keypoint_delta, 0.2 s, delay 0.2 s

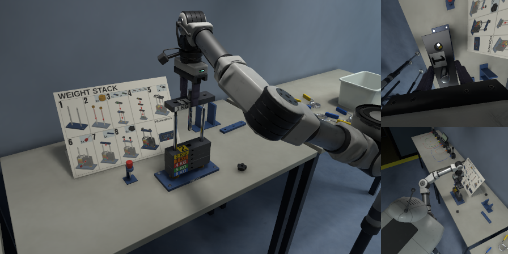R 10 357 813, 0 100 0, -56 0 83, 50. Base. Camera 652, 2 49 87, 100 -4 0

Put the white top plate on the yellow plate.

R502505499495500508505500491 B500500500
